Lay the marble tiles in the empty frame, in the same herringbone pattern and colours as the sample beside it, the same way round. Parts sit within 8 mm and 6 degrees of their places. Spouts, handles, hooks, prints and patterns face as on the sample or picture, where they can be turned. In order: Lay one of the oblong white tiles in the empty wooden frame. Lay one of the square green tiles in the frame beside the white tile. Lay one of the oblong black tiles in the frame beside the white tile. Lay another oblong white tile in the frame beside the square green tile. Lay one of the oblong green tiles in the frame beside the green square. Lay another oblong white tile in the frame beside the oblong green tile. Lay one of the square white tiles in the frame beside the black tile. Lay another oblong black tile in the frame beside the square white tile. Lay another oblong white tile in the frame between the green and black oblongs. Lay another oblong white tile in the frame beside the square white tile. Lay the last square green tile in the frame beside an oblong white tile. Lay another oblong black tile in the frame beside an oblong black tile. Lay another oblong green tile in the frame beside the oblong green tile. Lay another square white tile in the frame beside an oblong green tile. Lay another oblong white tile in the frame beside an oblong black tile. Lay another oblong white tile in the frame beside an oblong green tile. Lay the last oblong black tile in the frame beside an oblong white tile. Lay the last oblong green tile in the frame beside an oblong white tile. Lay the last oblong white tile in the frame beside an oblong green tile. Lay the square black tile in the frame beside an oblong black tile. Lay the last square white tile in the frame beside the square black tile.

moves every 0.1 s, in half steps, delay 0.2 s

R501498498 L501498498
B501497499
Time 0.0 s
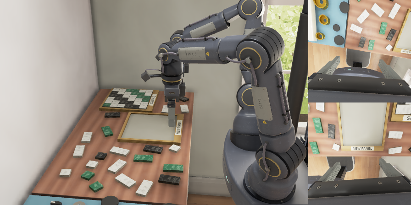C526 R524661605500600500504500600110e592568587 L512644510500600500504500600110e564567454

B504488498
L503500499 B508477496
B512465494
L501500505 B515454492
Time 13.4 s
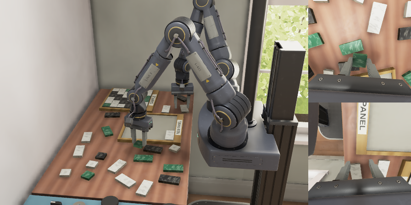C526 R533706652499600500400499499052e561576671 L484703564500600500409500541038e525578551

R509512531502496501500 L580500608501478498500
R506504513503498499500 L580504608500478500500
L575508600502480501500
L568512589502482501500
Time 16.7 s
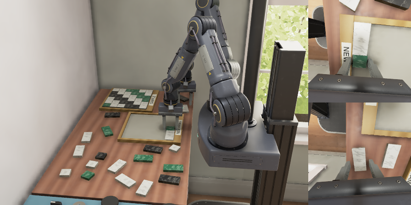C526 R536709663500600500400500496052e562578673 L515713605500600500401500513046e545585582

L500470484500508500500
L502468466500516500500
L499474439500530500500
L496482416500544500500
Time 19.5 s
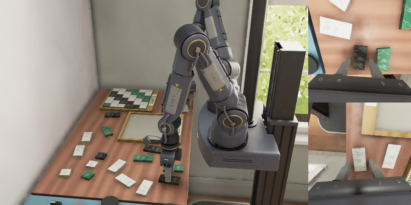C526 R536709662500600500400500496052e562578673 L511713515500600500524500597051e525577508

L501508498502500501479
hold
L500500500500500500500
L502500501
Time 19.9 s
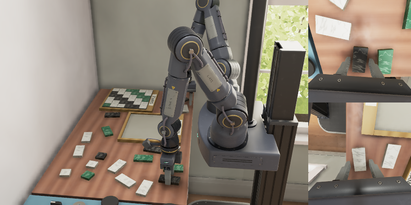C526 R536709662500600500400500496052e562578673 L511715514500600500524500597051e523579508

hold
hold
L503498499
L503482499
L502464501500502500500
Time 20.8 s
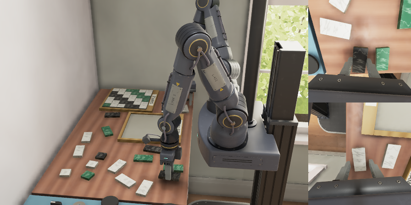C526 R536709662500600500400500496052e562578673 L511709515500600500527500596039e530575506

L490486559500570500500
L490492568500580500500
L489496570502584501500
L489498570502584501500
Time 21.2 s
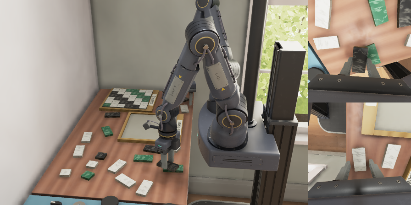C526 R536709662500600500400500496052e562578673 L509703526500600499565500576039e533573507

L489500570500584500500
L489500570500582500500
L489498570501582498500
L487498569501582498500
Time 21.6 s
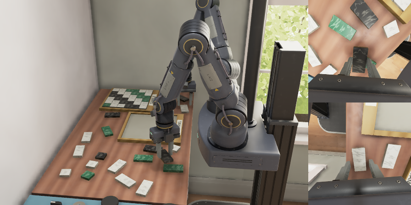C526 R536709662500600500400500496052e562578673 L506703540500600499597500526039e527575512

L490498568502584501500
L490500568502584501500
L489498570502584501500
L488500572500584500500
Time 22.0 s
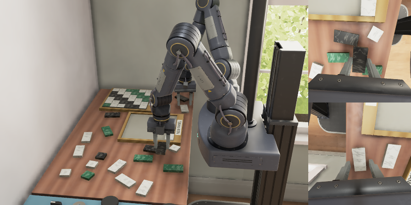C526 R536709662500600500400500496052e562578673 L504703555500600500594500467039e519579516

L488498572500586500500
L489500570500584500500
L489502570502584501500
L490506568502582501500
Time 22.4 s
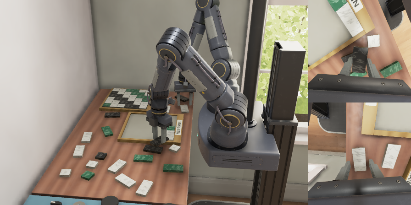C526 R536709662500600500400500496052e562578673 L501703570500600499559500419039e511585522

L490510564500576500500
L492514553500566500500
L494516538500548500500e468536518
L496514523502532501500e478528510
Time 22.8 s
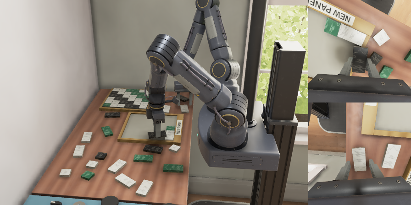C526 R536709662500600500400500496052e562578673 L499705583500600499507499400039e503593528

L498508511502516501500
hold
hold
hold
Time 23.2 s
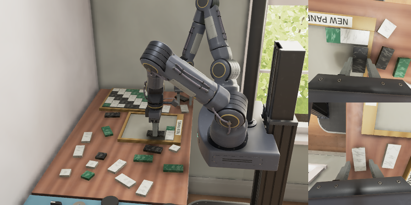C526 R536709662500600500400500496052e562578673 L498707588499600500487500401039e501596530

L503504499501500498500
L503512499
L503518499
L502520497
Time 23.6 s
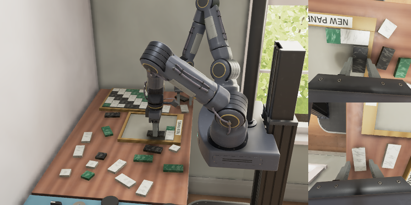C526 R536709663500600500400500496052e562578673 L498708588500600500487500401039e500596530

L505516496
L506510494500500500510
L505504496500500500508
hold
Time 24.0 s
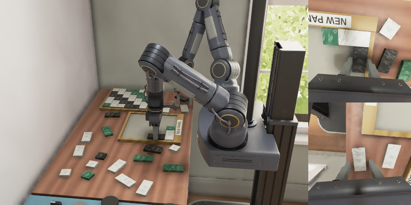C526 R536709663500600500400500496052e562578673 L498712588500600500487500401039e499599531

hold
hold
hold
L501496498
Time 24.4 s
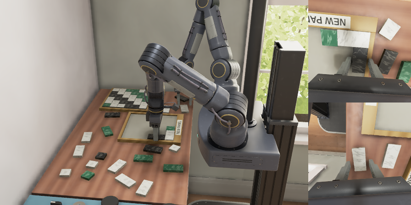C526 R536709663500600500400500496052e562578673 L499712588500600500487500401047e499599531

L501488498
L499478497500498500540
L495470485500494500540
L489468468500488500540
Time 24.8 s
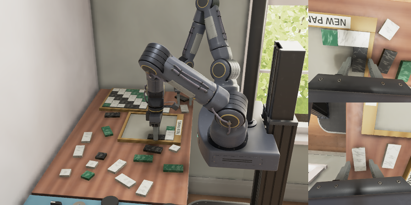C526 R536709663500600500400500496052e562578673 L498710587500600500487500401047e500598530

L479474441500480500540
L471482420500470500537
L461490398500462500500
L456496386500458500500
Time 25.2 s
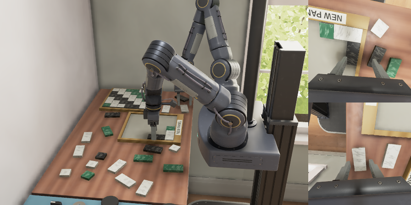C526 R536709663500600500400500496052e562578673 L495706580500600500498500400077e502594524

L455498380500456500500
L455498380500456500500
L453498379500456500500
L453500379500456500500
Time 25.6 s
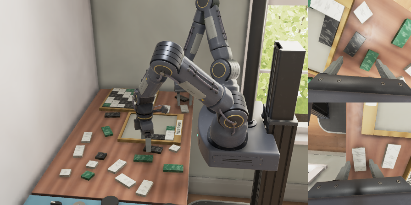C526 R536709662500600500400500496052e562578673 L485705554500600501531501405092e511590505

L453504379499456502500
L456508383497456501500
L460512395498460499500
L464516404500464500500
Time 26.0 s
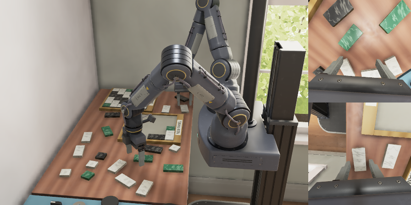C526 R536709662500600500400500496052e562578673 L475706530500600501559501419092e516590494

L474518431499474502500
L484514456499484502500
L492508479
hold
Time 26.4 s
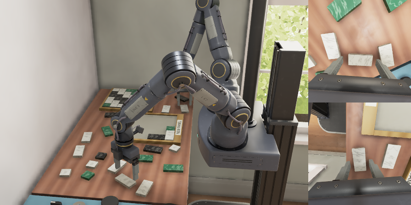C526 R536709662500600500400500496052e562578673 L469709515500600500573500432092e517593490

L502498501500500500500
hold
hold
hold
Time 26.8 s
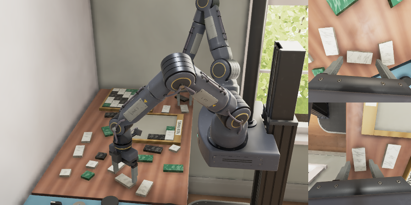C526 R536709662500600500400500496052e562578673 L468709513500600501574500433092e516594489

hold
L502500501
hold
hold
L502498501
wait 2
L503508499
L501518498
L501524498
L500522500
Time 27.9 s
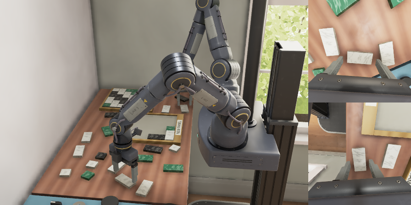C526 R536709662500600500400500496052e562578673 L468710514500600501574500433092e515595489

L502514501
L502508501499500502479
hold
hold
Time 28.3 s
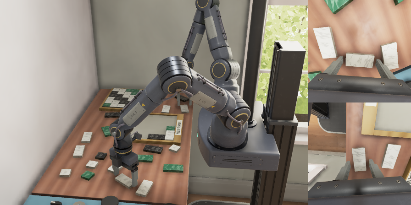C526 R536709662500600500400500496052e562578673 L468715514500600501574500433092e513597489

hold
hold
hold
L503496499
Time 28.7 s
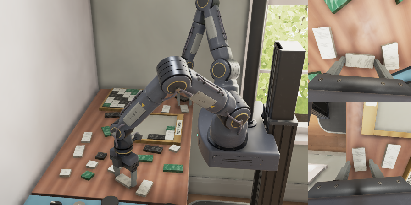C526 R536709662500600500400500496052e562578673 L468715514500600500574500433080e513597489

L503482499
L503464502500498500500
L505452515500490500500
L514450531500478500500
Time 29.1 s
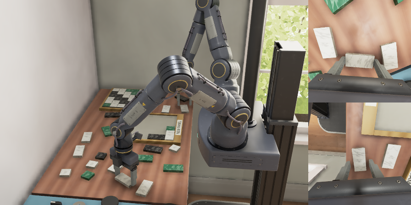C526 R536709662500600500400500496052e562578673 L468712514499600500575500433079e515595489

L524460558498460499500
L535472581498444499500
L541484603497430501500
L547492614499420502500
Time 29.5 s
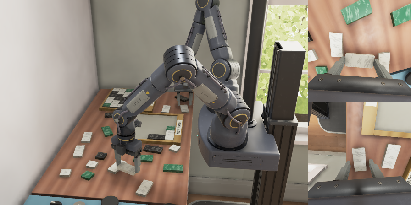C526 R536709662500600500400500496052e562578673 L471704522500600499587500450079e518589493

L552496624499412502500
L552498624499412502500
L550498623499412502500e489488601
L549498625498412503500e494490604
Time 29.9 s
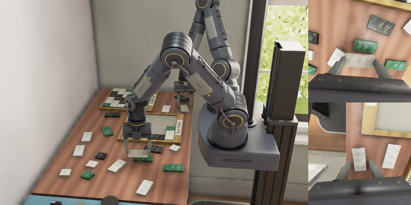C526 R536709662500600500400500496052e562578673 L481703546499600498600501504079e516584509

L550498623498414503500e503494609
L550498623498414503500
L550500623500412504500
L550504620500414504500
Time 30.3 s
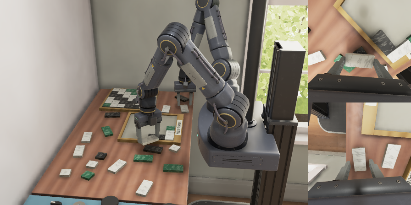C526 R536709662500600500400500496052e562578673 L491703571499600496580503560079e515581531

L546510611500420504500
L541512596500430504500
L529512568501450503500
L520510544502468501500
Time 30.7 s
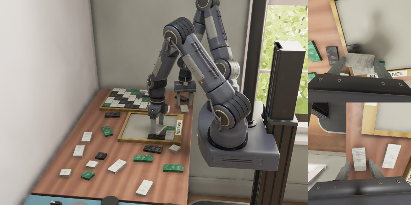C526 R536709663500600500400500496052e562578673 L502705597499600494528506596079e523583559

L508506521502482501500
L503502507
hold
hold
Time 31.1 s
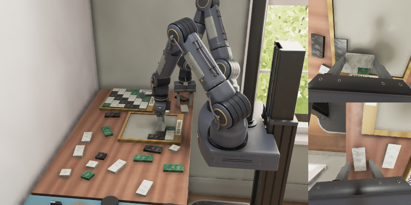C526 R536709663500600500400500496052e562578673 L504707603499600494513506599079e525584565

L502498497
hold
L502502497
L500508496
L501516494502502501500
L500520496
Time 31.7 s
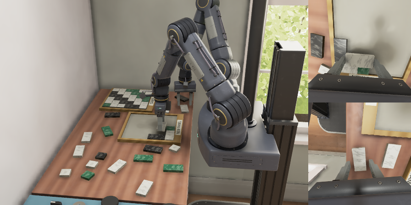C526 R536709663500600500400500496052e562578673 L504708603499600494513506599079e524585566

L503518495
L506514494
L506508494500500500510
L505502496500500500508
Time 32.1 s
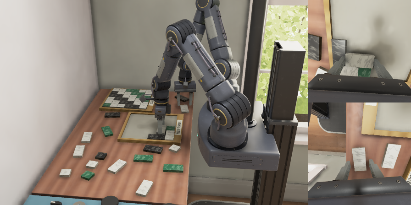C526 R536709663500600500400500496052e562578673 L504712602499600495514505599079e523587567

hold
L501498498
L500498496
L501500491
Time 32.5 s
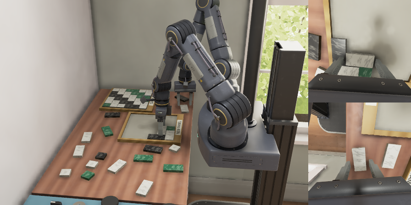C526 R536709663500600500400500496052e562578673 L505712602499600495514505599089e523587567

L501494491
L502486497
L500476493
L494470478
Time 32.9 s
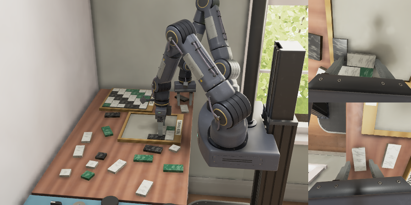C526 R536709663500600500400500496052e562578673 L505711601499600495514505599087e523586567

L483470455503498499465
L473478428
L465486402503498499500
L458492387503498499500
